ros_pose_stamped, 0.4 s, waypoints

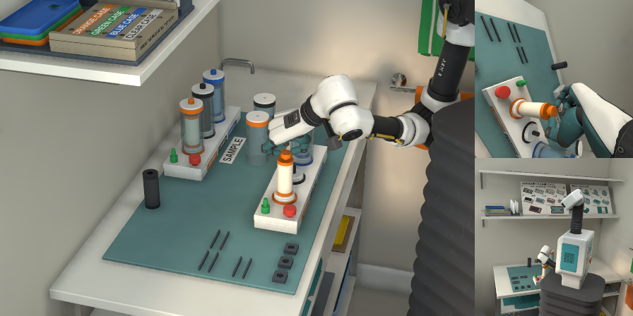R 310 -384 980, -28 -39 -88, 87 -49 -6, 10, tips 17 29 106, 18 65 107, 6 44 66, -10 42 58, -21 41 53. Base. Camera 1228 858 1889, -46 -72 -51, -84 54 -1
pose: {position: {x: 0.3105, y: -0.3838, z: 0.9797}, orientation: {x: 0.833, y: 0.495, z: -0.226, w: 0.099}}
gripper: {position: 0.0104}
thumb: {thumb_x: 0.0170, thumb_y: 0.0291, thumb_z: 0.1063}
index: {index_x: 0.0179, index_y: 0.0648, index_z: 0.1074}
middle: {middle_x: 0.0064, middle_y: 0.0444, middle_z: 0.0657}
ring: {ring_x: -0.0099, ring_y: 0.0418, ring_z: 0.0579}
little: {little_x: -0.0213, little_y: 0.0407, little_z: 0.0527}
base: {forward: 0.0000, left: 0.0000, turn_left: 0.000}

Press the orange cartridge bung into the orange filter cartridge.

pose: {position: {x: 0.3101, y: -0.3836, z: 0.9763}, orientation: {x: 0.833, y: 0.495, z: -0.225, w: 0.098}}
gripper: {position: 0.0000}
thumb: {thumb_x: 0.0178, thumb_y: 0.0332, thumb_z: 0.1051}
index: {index_x: 0.0186, index_y: 0.0607, index_z: 0.1056}
middle: {middle_x: 0.0064, middle_y: 0.0443, middle_z: 0.0647}
ring: {ring_x: -0.0101, ring_y: 0.0423, ring_z: 0.0573}
little: {little_x: -0.0209, little_y: 0.0407, little_z: 0.0529}
base: {forward: -0.0001, left: 0.0000, turn_left: 0.000}
